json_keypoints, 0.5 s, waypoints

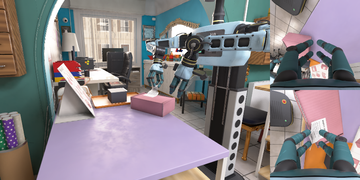R 387 -144 932, 26 22 -94, 95 11 29, 20, tips 19 -18 131, 19 18 131, -19 18 131, -19 -18 131. L 449 136 957, 8 -34 -94, 83 54 -13, 8, tips 19 12 131, 19 -12 131, -19 -12 131, -19 12 131. Base. Camera 908 674 1130, -41 -88 -23, -90 43 -1
{"right": {"points": [355.6, -170.4, 1044.7, 367.9, -146.4, 926.0, 405.9, -142.2, 937.5], "thumb": [19.0, -18.2, 131.2], "index": [18.6, 17.9, 131.1], "middle": [-18.6, 18.0, 131.1], "ring": [-18.6, -18.3, 131.1]}, "left": {"points": [439.4, 177.4, 1068.9, 460.6, 144.0, 954.8, 437.5, 128.9, 958.3], "thumb": [18.6, 12.0, 131.3], "index": [18.6, -12.0, 131.2], "middle": [-18.6, -12.1, 130.8], "ring": [-18.6, 12.0, 131.0]}, "base": [0.0, 0.0, 0.000]}

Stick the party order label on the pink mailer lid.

{"right": {"points": [355.2, -170.4, 1044.3, 367.6, -146.3, 925.7, 405.5, -142.1, 937.2], "thumb": [18.0, -17.8, 130.2], "index": [18.6, 17.8, 131.3], "middle": [-18.6, 18.1, 131.1], "ring": [-18.6, -18.4, 131.0]}, "left": {"points": [436.1, 132.9, 1066.9, 476.6, 121.0, 947.8, 409.7, 80.1, 955.2], "thumb": [18.6, 38.2, 131.4], "index": [18.6, -38.2, 131.3], "middle": [-18.6, -38.4, 130.8], "ring": [-18.6, 38.2, 131.0]}, "base": [0.2, 0.1, 0.000]}
